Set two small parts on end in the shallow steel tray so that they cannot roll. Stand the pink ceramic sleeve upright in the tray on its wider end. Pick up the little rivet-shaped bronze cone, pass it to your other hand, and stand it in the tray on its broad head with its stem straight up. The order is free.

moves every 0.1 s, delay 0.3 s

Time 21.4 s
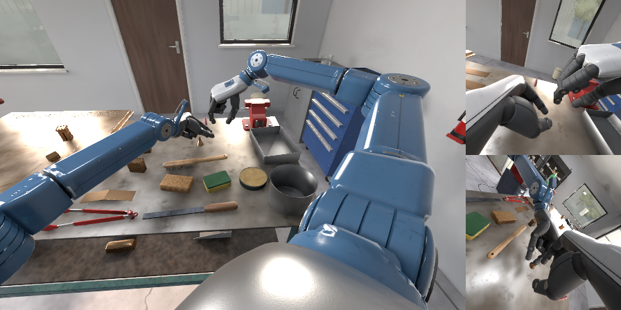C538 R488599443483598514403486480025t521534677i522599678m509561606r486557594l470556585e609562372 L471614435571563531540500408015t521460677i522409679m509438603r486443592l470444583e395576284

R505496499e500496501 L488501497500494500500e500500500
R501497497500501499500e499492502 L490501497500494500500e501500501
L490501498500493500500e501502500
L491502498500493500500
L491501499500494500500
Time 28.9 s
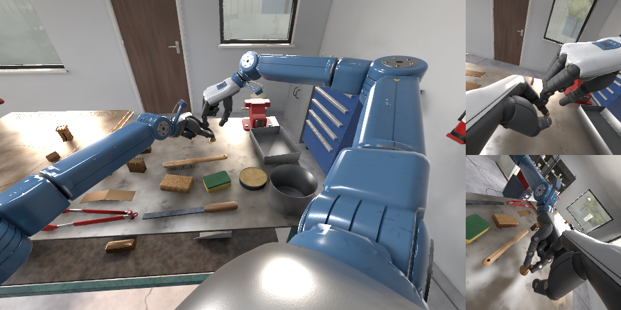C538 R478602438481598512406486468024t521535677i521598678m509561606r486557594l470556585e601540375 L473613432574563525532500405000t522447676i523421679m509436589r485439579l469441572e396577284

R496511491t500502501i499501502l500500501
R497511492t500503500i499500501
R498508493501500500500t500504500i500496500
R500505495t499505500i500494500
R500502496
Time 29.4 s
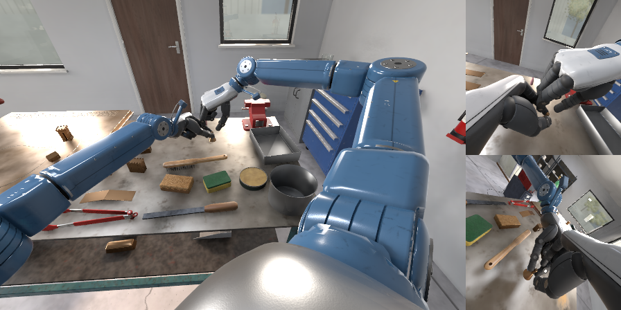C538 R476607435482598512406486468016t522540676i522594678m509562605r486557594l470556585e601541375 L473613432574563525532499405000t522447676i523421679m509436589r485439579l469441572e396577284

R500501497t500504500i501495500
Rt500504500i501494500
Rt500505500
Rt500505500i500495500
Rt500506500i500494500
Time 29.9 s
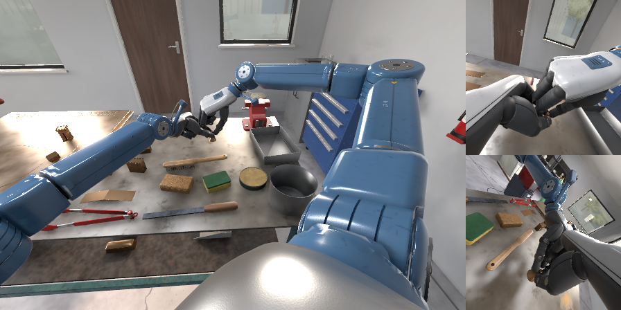C538 R475610433482598512406486468007t521546677i522587678m509562605r486557594l470555585e601542375 L473613432574563525532500405000t522447676i523421679m509436589r485439579l469441572e396577284

Rt500501500i500494500
Ri501493499
Rt501506498i501495498r500500499
Rt501510497i501492497m500500497r500501497l501500498
Rt501514496i502490496m500499495r500500496l501501496 Lt503491497i501511496
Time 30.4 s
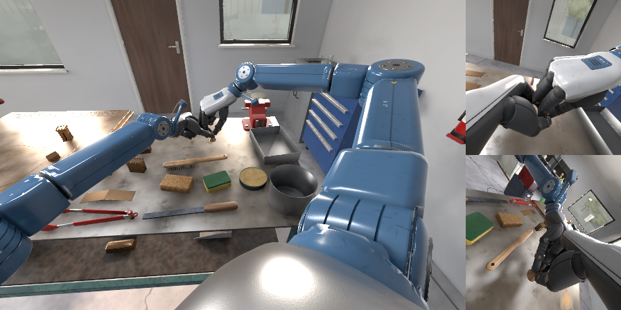C538 R475610433482597512406486468000t521550678i523580679m509562605r486557594l470555585e601542375 L473613432574563525532500405000t522447676i523421679m509436589r485439579l469441572e396577284

Rt501511497i502491497r500500496
Rm500500495r500500496l501501496
Ri501491497m500500495r500500496l501501497
Rt501511497m500500496r500501496l500501497
Rm500500496r500501496l500501497
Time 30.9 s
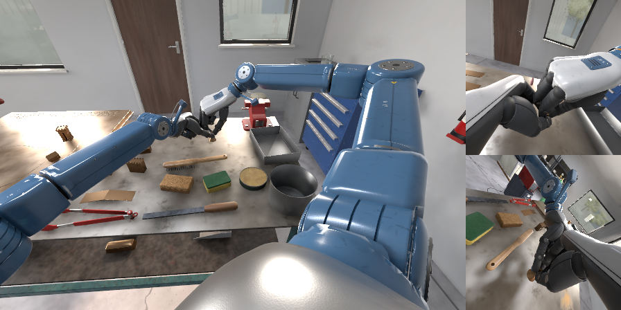C538 R475610433482598512406486468000t521551677i524578678m509561601r486557589l470556581e601542375 L473613432574563525532500405000t522448676i523421678m509436589r485439579l469441572e396577284

Rm500500496r500501496l500501497
Ri502490497m500500496r500501496l500501497
R501498499t502512497m500501496r499501497l500501497
Rr499501497
Rm500502498r499502498l500501498
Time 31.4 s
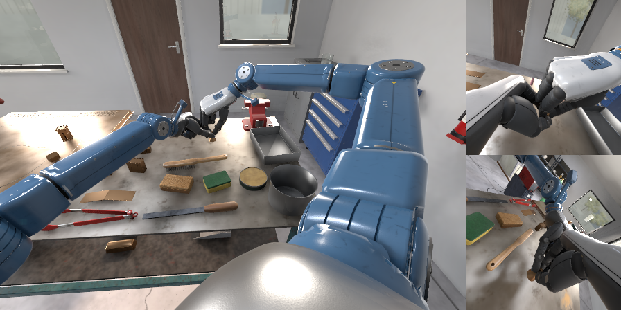C538 R475610433482598512406486468000t521551677i523578678m509562593r486558583l469558575e601542375 L473613432574563525532500405000t522448676i523421678m509436589r485439579l469441572e396577284

hold
Rm500501499r500502499
Rt501505498i501495498r500501500
Rt499500500i500499500m500499501r500499500l500500501
Rt500499500i500501500m500499501
Rr500499500
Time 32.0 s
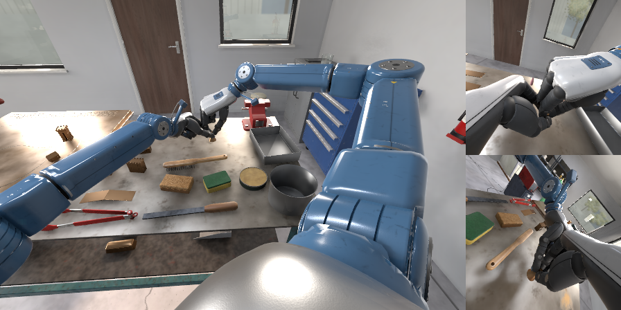C538 R475610433482598512406486468000t521552677i524578679m509564589r486560579l469560572e601542375 L473613432574563525532500405000t522447676i523421678m509436589r485439579l469441572e396577284

Rt500500499i500501500
Rt500499500
Rt500496500i499505500r500500501l501499500
R501498497t499496500i498507499m500497505r500499502l501498504 Lt501490497
Rt499497499i498507499m500496507r500498508l502496507
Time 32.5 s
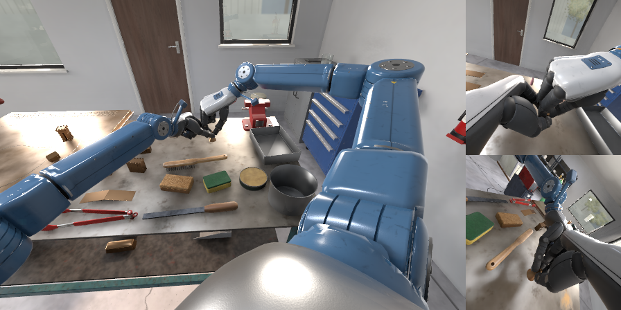C538 R475610433482598512406486468001t522549677i524580679m509563590r486559580l468560573e601542375 L473613432574563525532500405000t522447676i523421678m509436589r485439579l469441572e396577284

Rt500500499m500499509l501499505
Rt500501500i499500500m499501507l500500502
R501499497t500502500i500498500m499501504r500500503l500500502
R501498496t500503500m499501505r500500506l501498506
Rt500505500i501496500m500501504
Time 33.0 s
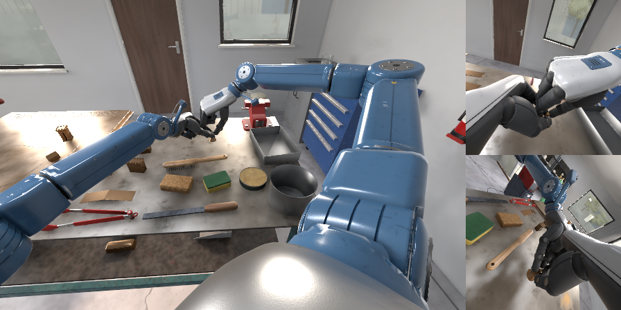C538 R475610433482597512406486468007t521545676i522588678m509560599r486557587l469557579e601542375 L473613432574563525532500405000t522447676i523421678m509436589r485439579l469441572e396577284

R501498497t500505500i500496500
Rt500505500i500496500
Rt500503500i500496500
Rt500500499i501495500
Rt500500499i501494500
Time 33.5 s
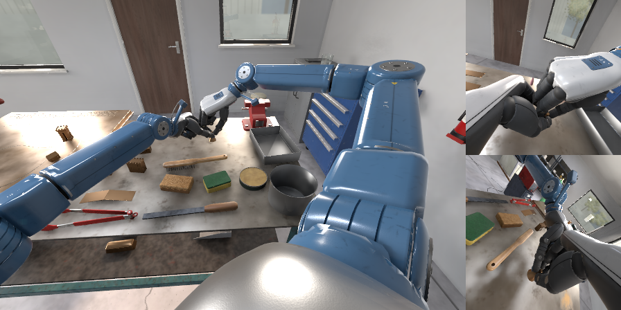C538 R475610433482597513406486468002t521549677i523584678m509562605r486557594l470555585e602542375 L473613432574563525532500405000t522447676i523421678m509436589r485439579l469441572e396577284

Ri501494500
Ri500494500
Rt501505499i501494498m500500499r500500499l500501499
Rt500501500i501494499m500500501r500500501l500501500
Rt500504499i501493498m500500499r500500499
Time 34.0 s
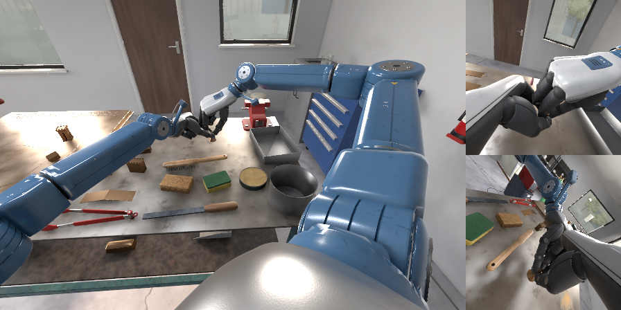C538 R475610433482597512406486468001t521548677i523579679m509562605r486557594l470555585e602542375 L473613432574563525532500405000t522447676i523421678m509436589r485439579l469441572e396577284

Rt501508498i502489497m500500496r500500496l501500497
Rt501509497i502488496l501501496
Rt501511497m500500495r500500496
Rt501512497m500500495r500500496l501501496
Rt501512497r500500496
